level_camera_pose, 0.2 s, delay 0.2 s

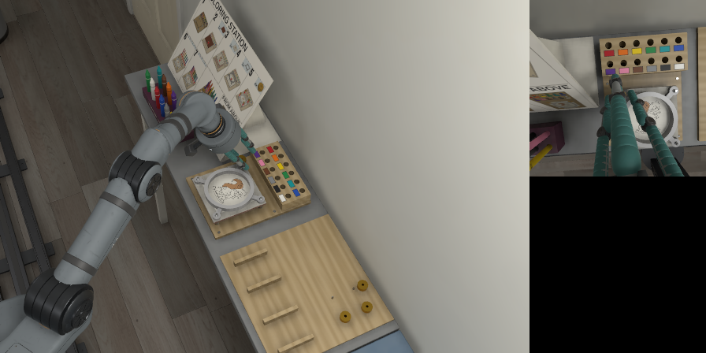R -3 1372 1069, 38 90 24, 86 -24 -46, 42. Base. Camera 2295, 3 81 59, 100 -4 0
R499843517538590524586476454042 B500500500

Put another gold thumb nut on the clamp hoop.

R499840517538590524586476454042
